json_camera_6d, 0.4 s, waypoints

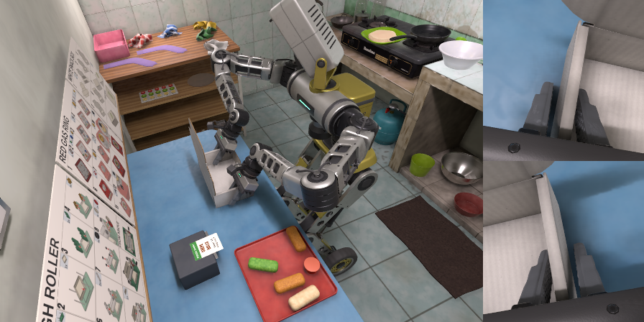R -110 -7 1209, -49 76 43, -35 -62 70, 25. L -38 134 1049, -49 76 42, -35 -62 70, 25. Base. Camera 832, -9 -73 -68
{"right": {"position": [-0.110, -0.007, 1.209], "rotation": [-0.799, -0.193, -0.569, -0.352, -0.617, 0.704], "gripper": 0.025}, "left": {"position": [-0.038, 0.134, 1.049], "rotation": [-0.797, -0.196, -0.571, -0.353, -0.615, 0.705], "gripper": 0.025}, "base": [0.000, 0.000, 0.000]}

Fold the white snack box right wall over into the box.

{"right": {"position": [-0.110, -0.013, 1.204], "rotation": [-0.798, -0.195, -0.571, -0.351, -0.618, 0.703], "gripper": 0.025}, "left": {"position": [-0.038, 0.129, 1.045], "rotation": [-0.798, -0.195, -0.570, -0.353, -0.615, 0.705], "gripper": 0.024}, "base": [0.000, 0.000, 0.000]}
